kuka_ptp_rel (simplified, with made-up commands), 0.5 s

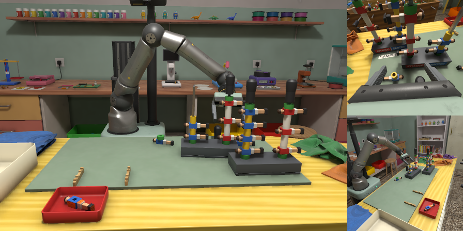R joints -44 31 34 101 -80 72 -59, 404 459 113, 81 -9 -58, -11 -99 0, 103. Torso joints 322. Base. Camera 1364 186 393, -96 6 -27, 6 100 1

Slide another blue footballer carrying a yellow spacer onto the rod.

PTP_REL {A1 -6.25, A2 8.64, A3 -1.31, A4 -8.42, A5 -1.61, A6 3.77, A7 1.50}
